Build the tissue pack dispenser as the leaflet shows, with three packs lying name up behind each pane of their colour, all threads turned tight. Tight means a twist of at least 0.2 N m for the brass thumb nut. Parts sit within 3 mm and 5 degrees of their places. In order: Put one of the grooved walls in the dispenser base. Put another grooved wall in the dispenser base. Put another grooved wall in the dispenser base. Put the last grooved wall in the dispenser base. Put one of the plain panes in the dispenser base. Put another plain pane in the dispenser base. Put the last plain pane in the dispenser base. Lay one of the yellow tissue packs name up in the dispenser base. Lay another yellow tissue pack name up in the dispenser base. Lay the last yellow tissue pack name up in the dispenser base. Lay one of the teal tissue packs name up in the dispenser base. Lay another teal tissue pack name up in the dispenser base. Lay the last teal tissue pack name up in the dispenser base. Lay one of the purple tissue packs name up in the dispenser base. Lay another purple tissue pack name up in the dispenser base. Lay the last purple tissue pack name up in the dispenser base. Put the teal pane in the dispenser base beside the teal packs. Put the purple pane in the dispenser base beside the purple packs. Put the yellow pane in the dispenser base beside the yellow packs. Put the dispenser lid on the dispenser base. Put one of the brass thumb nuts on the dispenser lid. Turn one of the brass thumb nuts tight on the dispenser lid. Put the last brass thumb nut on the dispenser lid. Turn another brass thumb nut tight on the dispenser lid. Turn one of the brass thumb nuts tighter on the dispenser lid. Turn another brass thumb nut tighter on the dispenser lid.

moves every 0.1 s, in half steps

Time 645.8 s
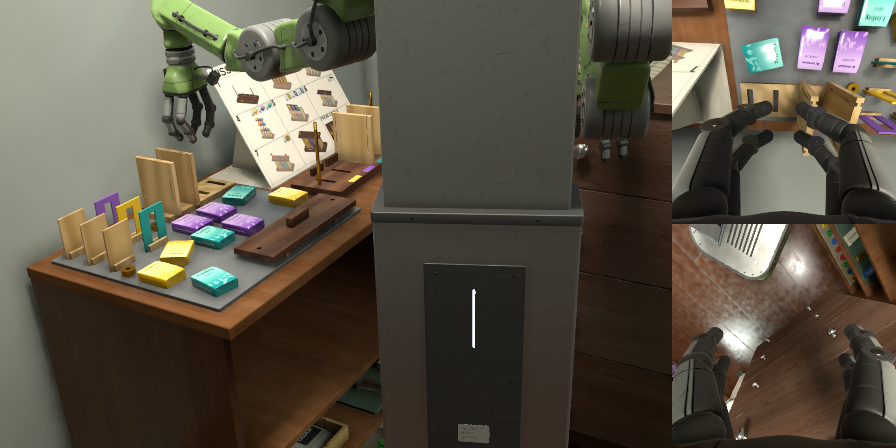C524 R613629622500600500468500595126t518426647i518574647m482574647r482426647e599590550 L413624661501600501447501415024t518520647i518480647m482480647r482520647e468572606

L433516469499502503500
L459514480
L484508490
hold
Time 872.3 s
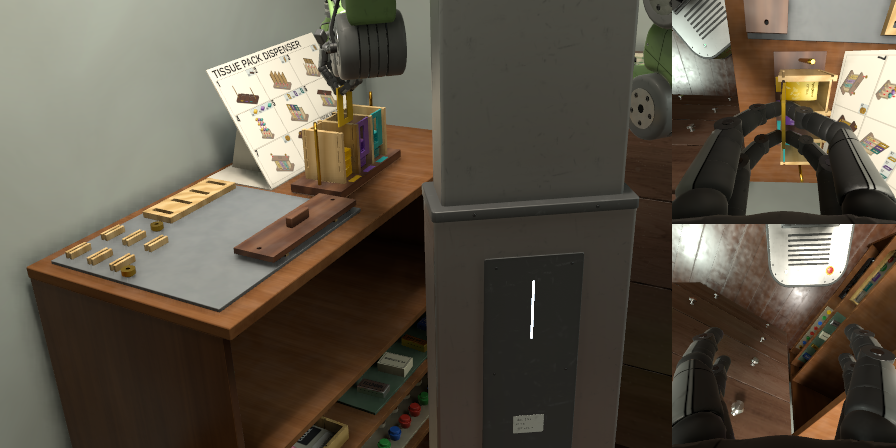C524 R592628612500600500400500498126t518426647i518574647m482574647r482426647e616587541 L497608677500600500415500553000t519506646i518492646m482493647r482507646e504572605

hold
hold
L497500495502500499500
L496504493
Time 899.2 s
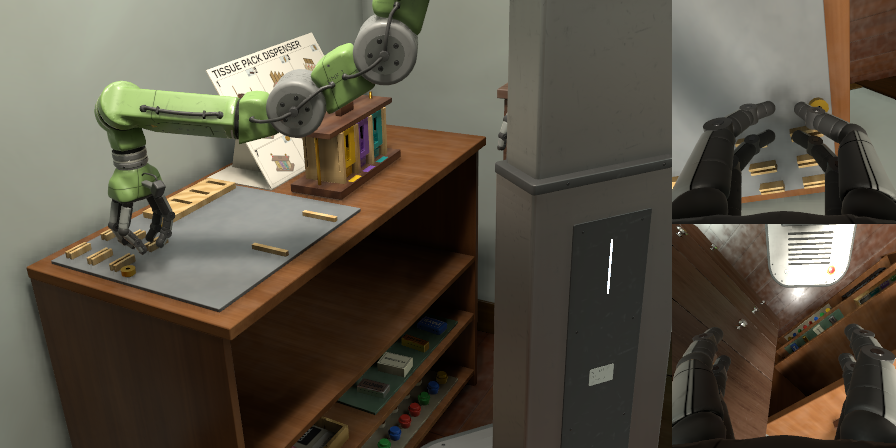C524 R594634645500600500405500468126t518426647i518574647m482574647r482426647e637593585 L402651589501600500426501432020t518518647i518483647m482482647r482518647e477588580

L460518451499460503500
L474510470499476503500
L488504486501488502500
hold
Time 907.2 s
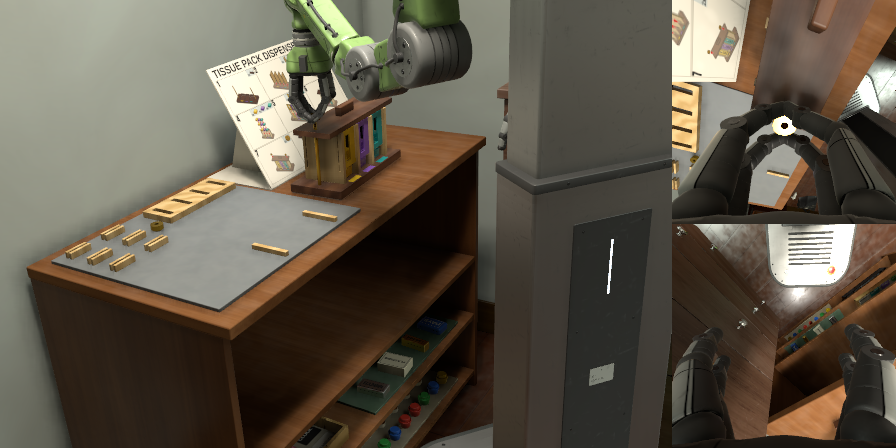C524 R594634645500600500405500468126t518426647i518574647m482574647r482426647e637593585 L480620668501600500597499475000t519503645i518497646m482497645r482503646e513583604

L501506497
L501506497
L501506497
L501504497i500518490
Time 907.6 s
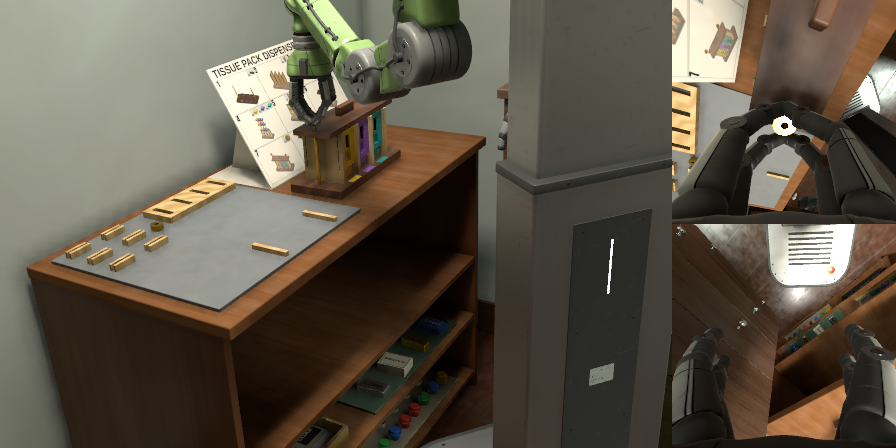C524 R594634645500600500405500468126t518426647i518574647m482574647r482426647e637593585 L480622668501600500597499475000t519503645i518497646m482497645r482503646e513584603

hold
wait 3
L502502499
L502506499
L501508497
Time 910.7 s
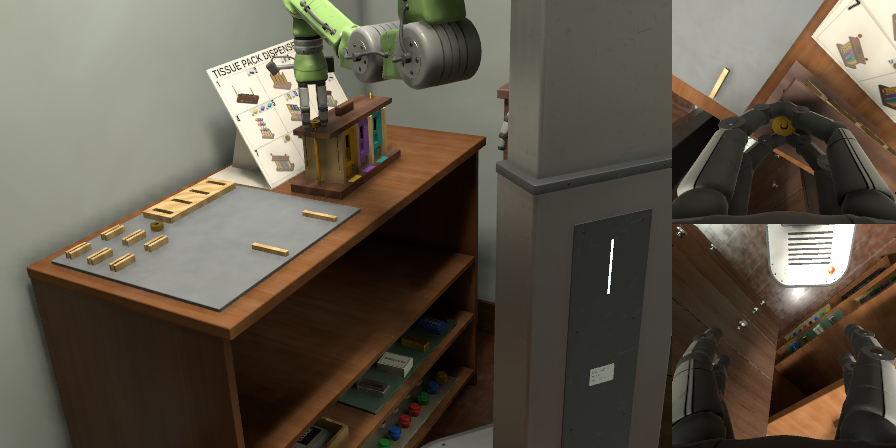C524 R594634645500600500405500468126t518426647i518574647m482574647r482426647e637594585 L480624668500600500502500600000t519502645i518494647m482499645r482505647e515575601

L499502498500614500500
L499502498500614500500
L500502500500614500500
L500502500500616500500
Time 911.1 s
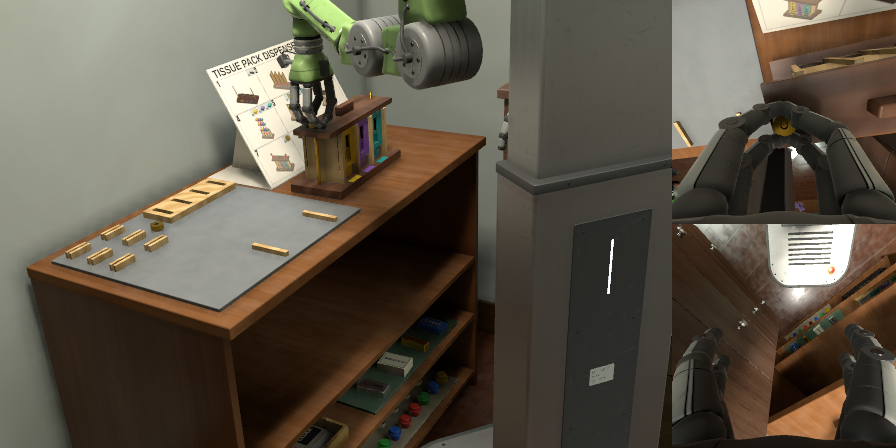C524 R594634645500600500405500468126t518426647i518574647m482574647r482426647e637594585 L480624668500600500575500566000t519502645i518494647m482499645r482506647e515571600

L499502498502608499500
L499502498502570499500
hold
L500500500500504500500
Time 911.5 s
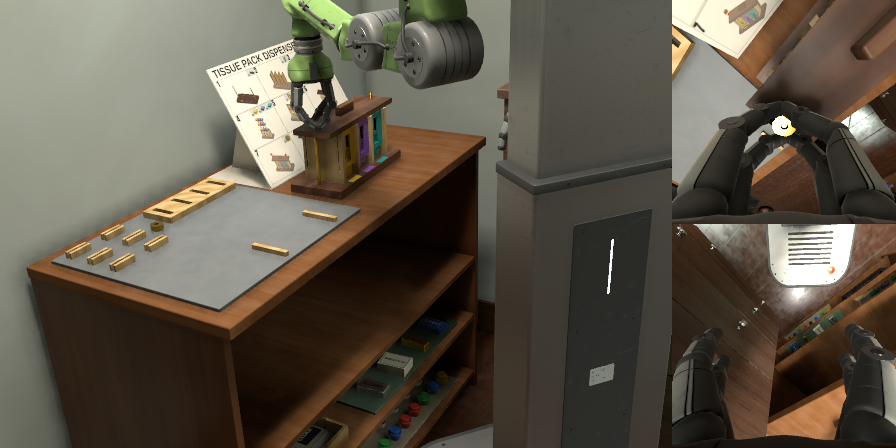C524 R594634645500600500405500468126t518426647i518574647m482574647r482426647e637594585 L480624668500600500598500520000t519502645i518494647m482499644r482506647e515569600

hold
L500502500t499490495
L500502500500496500500t499496497i500514492m500508495r500486492e499508503
Re500500500 L500502500500490500500t499506500i500501497m500496500r500499497e499516503
L500502500500476500500t499512502i500492499m500487502r500508499
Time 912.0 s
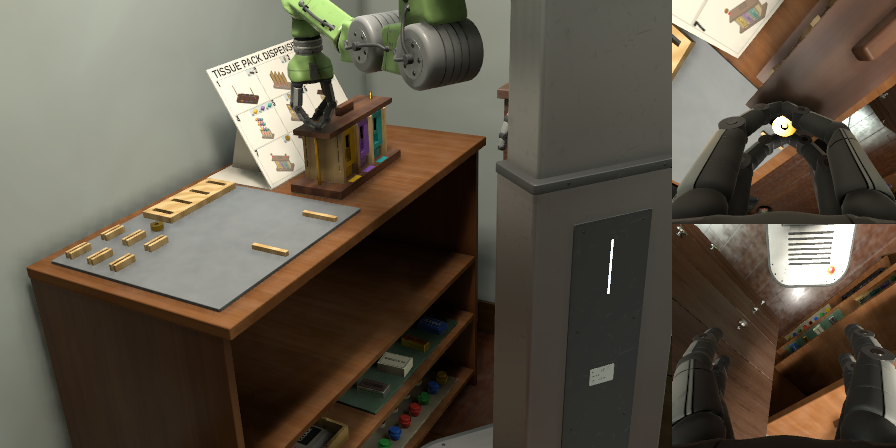C524 R594634645500600500405500468126t518426647i518574647m482574647r482426647e637594585 L480624668500600500598500522000t519503644i518496646m482499644r482505646e515570600

L500500500500458500500t499513503i500489501m500486503r500510501
L500498500500428500500t500512502i500488502m500486503r500511502
L502500499500402500500t500504500i500494501
L501500497500388500500i500498500m500498500r500502500
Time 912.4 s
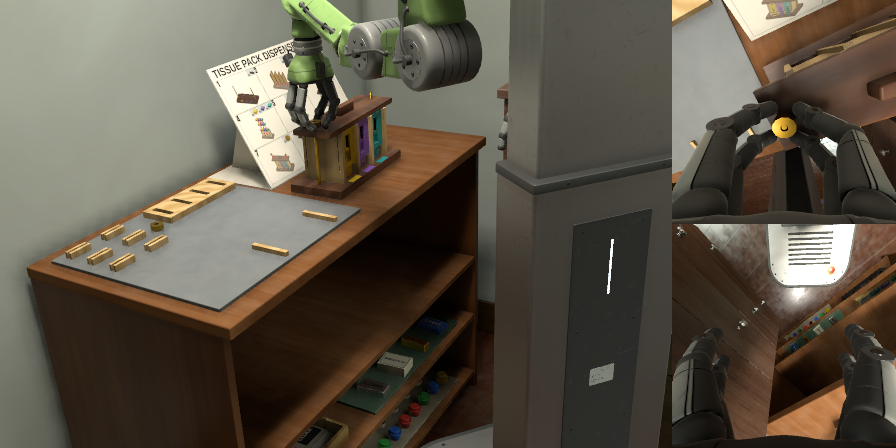C524 R594634645500600500405500468126t518426647i518574647m482574647r482426647e637594585 L480624668500600500582500557015t518516647i518485646m482485647r482515647e515573600

L501498497500386500500t500498500
L501498497500386500500i500501500r500499500
L502498499500386500500m500501500
L502500499500386500500
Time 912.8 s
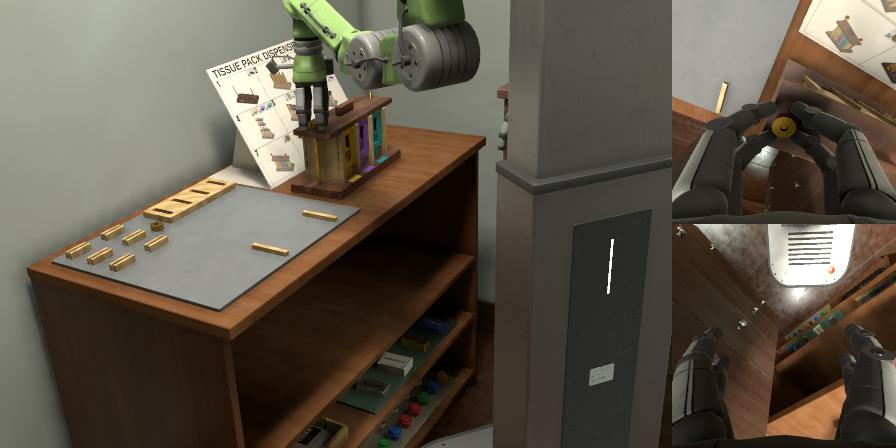C524 R594634645500600500405500468126t518426647i518574647m482574647r482426647e637594585 L480624668500600500503500600014t518515647i518485647m482484646r482516647e515578601

L502500499500386500500
L499498498499386498500
L499498498499386498500
L499498498500384500500
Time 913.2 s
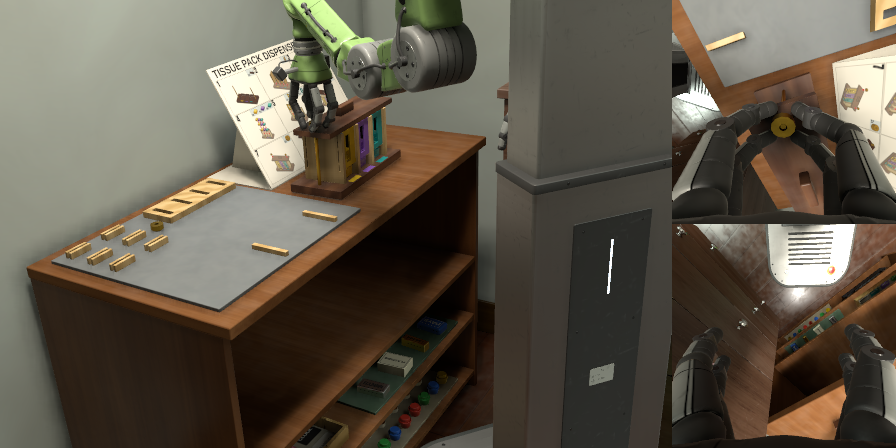C524 R594634645500600500405500468126t518426647i518574647m482574647r482426647e637594585 L480624668500600500429500570014t518515647i518485647m482485647r482515647e514582602

L501500497500386500500e499510503
L502498499500386500500
L501498497500386500500e499498503
L502500499500386500500e500496500
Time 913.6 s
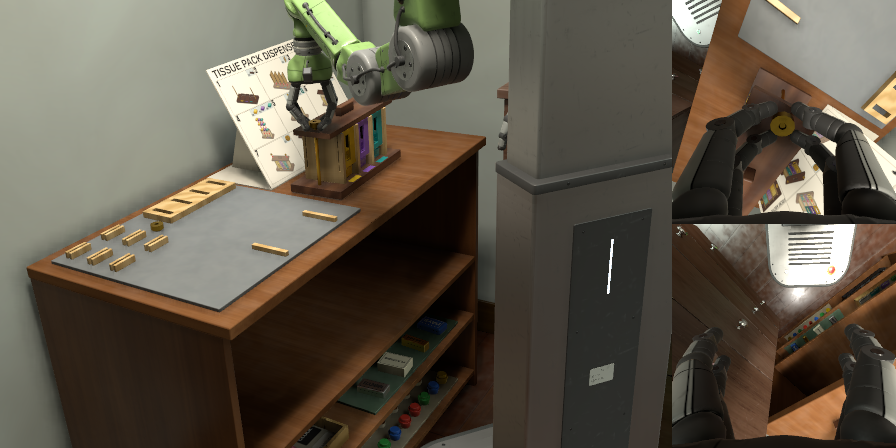C524 R594634645500600500405500468126t518426647i518574647m482574647r482426647e637594585 L480624668500600500400500495014t518515647i518485647m482485647r482515647e514584603

L501500497499386498500e500496500
L501500497499386498500e500500500
L501498497500386500500e500500500
L502498499500386500500e500500500
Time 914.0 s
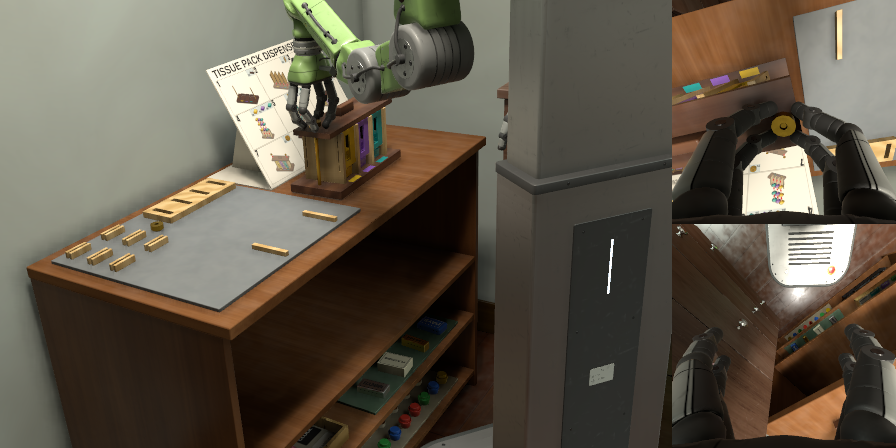C524 R594634645500600500405500468126t518426647i518574647m482574647r482426647e637593585 L480624668500600500429500430014t518515647i518485647m482485647r482515647e514584603

L501498497500384500500e500500500
L501498497500384500500e500500500
L501500497500386500500e500500500
L502500499500386500500e500500500
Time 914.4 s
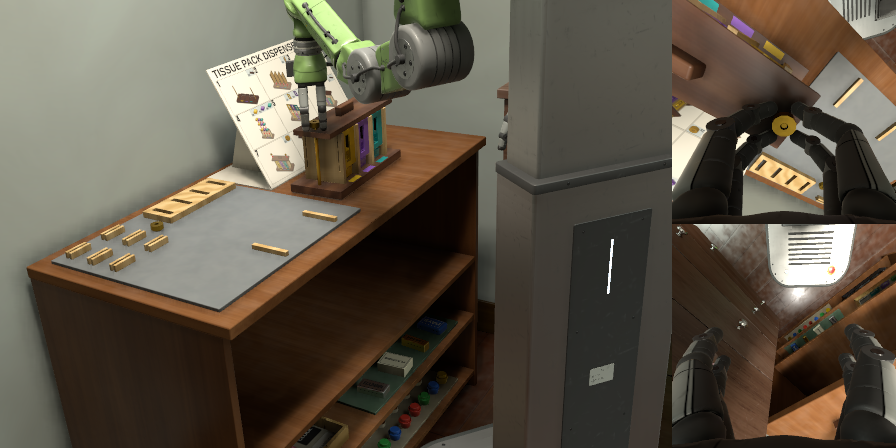C524 R594634645500600500405500468126t518426647i518574647m482574647r482426647e637593585 L480624668500600500514500401014t518515647i518485647m482485647r482515647e514584603

L502498499500386500500e500500500
L499498498500386500500
L499498498500386500500
L501498497500386500500e497514504
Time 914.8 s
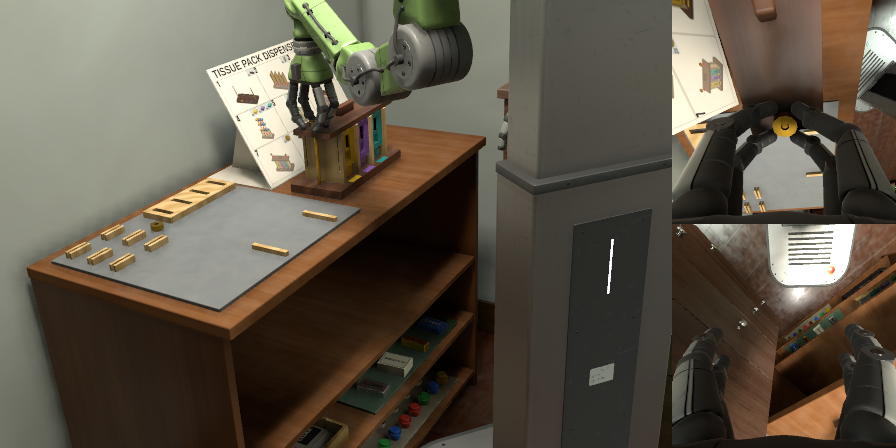C524 R594634645500600500405500468126t518426647i518574647m482574647r482426647e637593585 L480624668500600500582500443014t518515647i518485647m482485647r482515647e513586603

L501498497500394500500
L502500499500432500500
L502498499500472500500
hold
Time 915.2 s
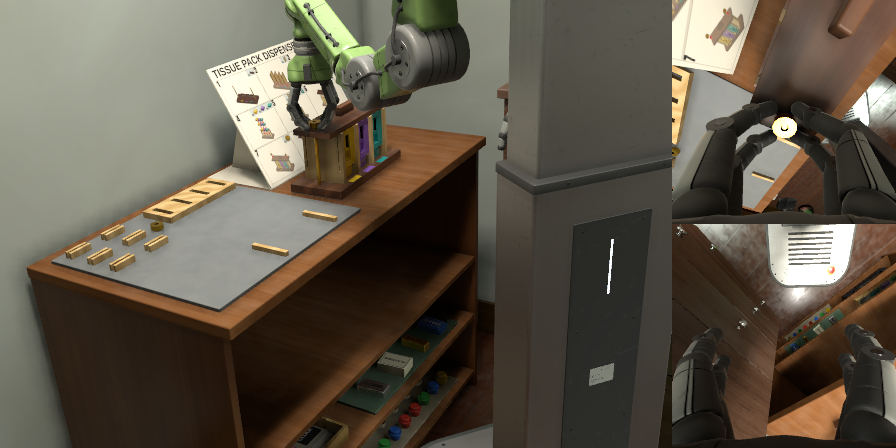C524 R594634645500600500405500468126t518426647i518574647m482574647r482426647e637593585 L480624668501600500600499492014t518515647i518485647m482485647r482515647e513588604

hold
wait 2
L499498498
L498498496
hold
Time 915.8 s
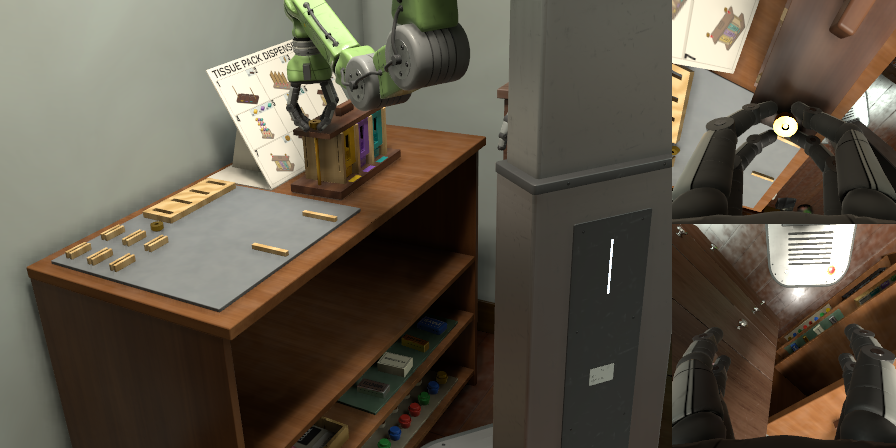C524 R594634645500600500405500468126t518426647i518574647m482574647r482426647e637593585 L480624668501600500600499491014t518515647i518485647m482485647r482515647e513587604

hold
hold
L501500497501502502500t500495500i500505500m500505500r500495500
L502500499501504502500
L502498499500506500500t500495500i500505500m500505500r500495500
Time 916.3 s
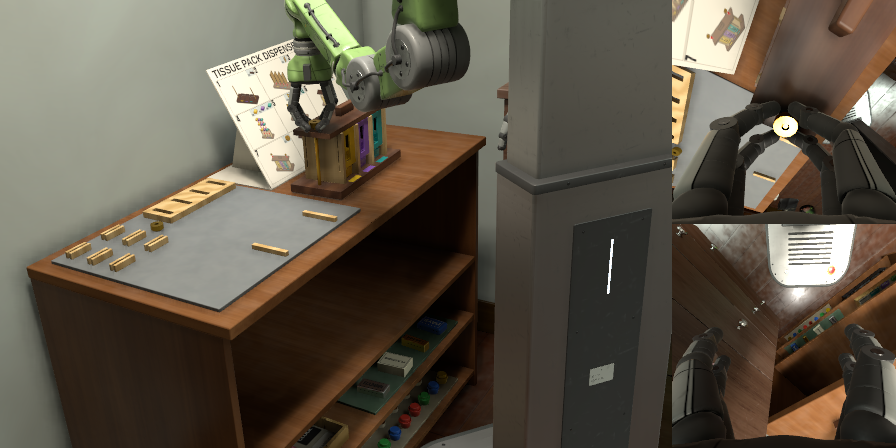C524 R594634645500600500405500468126t518426647i518574647m482574647r482426647e637593585 L480624668500600500599500489006t518511647i518489647m482488647r482512647e513588603

L501498497500506500500t500499500i500505500m500505500r500494500
L501498497500506500500t500501500i500505500m500505500r500494500
L501498497500512500500i500505500m500505500r500494500
L501500497500528500500t500497499i500503499m500502499r500497499
